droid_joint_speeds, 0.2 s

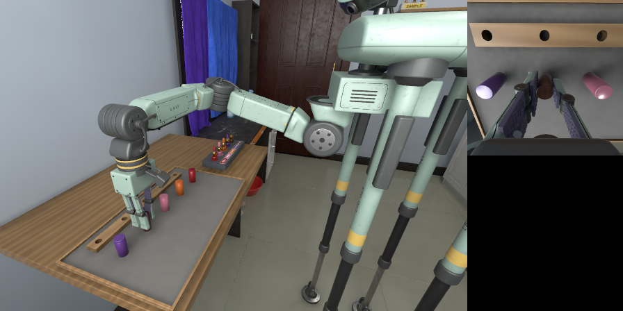R joints 8 106 -91 93 -74 89 -93, 643 339 44, 0 0 -100, -4 -100 0, 21. Torso joints 554. Base. Camera 313 681 419, 25 -87 -43, -96 -29 1

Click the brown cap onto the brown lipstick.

[-0.01, 0.10, 0.10, -0.09, 0.10, 0.12, -0.04, 0.89, 0.000, 0.000, 0.000, 0.00]
